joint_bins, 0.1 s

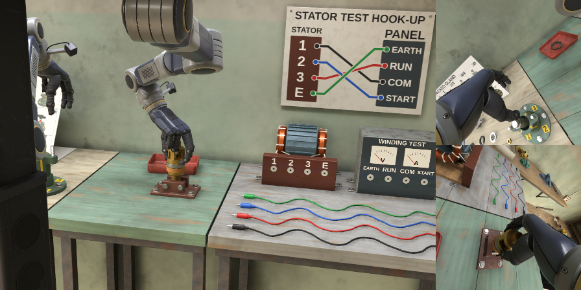R joints -14 71 -98 41 69 -105 158, 495 -27 101, 0 -1 -100, -16 -99 1, 39, tips 14 19 124, 24 72 125, 7 74 125, -10 43 56, -22 42 51. L joints -44 13 66 129 -4 -98 -15, 398 285 223, 0 0 -100, -97 -23 0, 68, tips 15 -5 124, 24 -88 126, 6 -88 125, -10 -40 66, -22 -39 60. Torso joints 686. Base. Camera -718 -680 548, 88 39 -28, 41 -91 3

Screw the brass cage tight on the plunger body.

124 127 133 115 133 126 135 63 128 128 128 128 128 128 128 128 128 128 128 128 128 128 128 128 128 128 128 128 128 128 180 128 128 128 128 128 128 128 128 128 128 128 128 128 128 128 128 128 128 128
